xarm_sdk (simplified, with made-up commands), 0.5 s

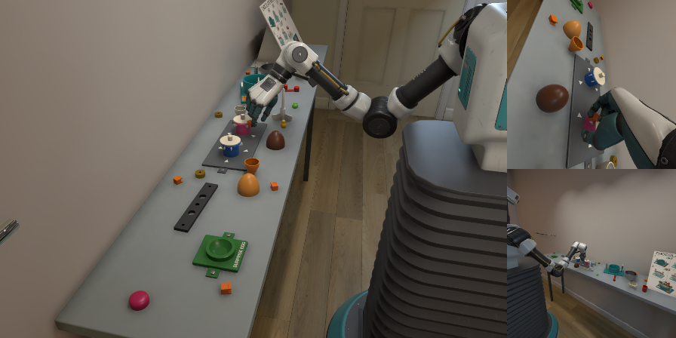R 573 -235 856, 26 -15 -95, 49 87 0, 15, tips 15 25 124, 18 67 125, 7 43 74, -10 40 66, -21 39 59. Base. Camera 330 855 1403, 20 -81 -55, -97 -23 0
arm.set_servo_cartesian([573.5, -234.6, 856.5, -179.9, 17.4, 150.9])
arm.set_gripper_position(131)
arm.move_thumb(14.7, 25.3, 124.1)
arm.move_index(17.8, 67.2, 125.4)
arm.move_middle(6.7, 43.1, 74.0)
arm.move_ring(-9.8, 40.5, 66.0)
arm.move_little(-21.5, 38.9, 59.3)
base.move(0.0, 0.0, 0.0)

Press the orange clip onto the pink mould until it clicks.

arm.set_servo_cartesian([572.3, -234.3, 856.8, -179.9, 18.3, 150.2])
arm.set_gripper_position(132)
arm.move_thumb(14.6, 25.5, 124.1)
arm.move_index(13.9, 67.8, 125.6)
arm.move_middle(6.6, 43.4, 73.6)
arm.move_ring(-9.9, 40.5, 66.0)
arm.move_little(-21.5, 39.0, 59.5)
